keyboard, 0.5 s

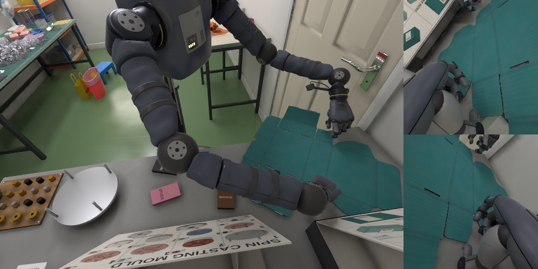R 302 613 287, 17 99 2, 72 -13 68, 27, tips 16 18 107, 16 76 107, 6 43 74, -10 41 66, -21 39 59. L 479 614 562, 7 98 -16, 20 15 97, 27, tips 16 -18 106, 16 -76 108, 6 -43 74, -10 -41 66, -22 -39 60. Base. Camera 634, -6 71 70, 100 9 0

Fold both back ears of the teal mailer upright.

R> x1 L> d8 f15 w5 x1
